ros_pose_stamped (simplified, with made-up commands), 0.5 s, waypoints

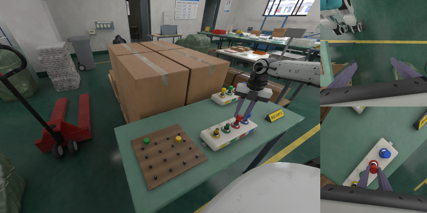R 304 -671 109, 0 -1 -100, -92 -40 0, 28. L 417 342 281, 0 0 -100, 0 100 0, 128. Base. Camera 141 -50 528, 66 -46 -59, -58 -82 0
right_pose: {position: {x: 0.3039, y: -0.6714, z: 0.1090}, orientation: {x: 0.837, y: -0.548, z: 0.003, w: 0.001}}
right_gripper: {position: 0.0281}
left_pose: {position: {x: 0.4173, y: 0.3416, z: 0.2808}, orientation: {x: 0.000, y: 1.000, z: 0.000, w: 0.000}}
left_gripper: {position: 0.1280}
base: {forward: 0.0000, left: 0.0000, turn_left: 0.000}

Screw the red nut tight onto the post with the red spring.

right_pose: {position: {x: 0.3041, y: -0.6712, z: 0.1037}, orientation: {x: 0.839, y: -0.544, z: 0.003, w: 0.001}}
right_gripper: {position: 0.0221}
left_pose: {position: {x: 0.4172, y: 0.3419, z: 0.2805}, orientation: {x: 0.000, y: 1.000, z: 0.000, w: 0.000}}
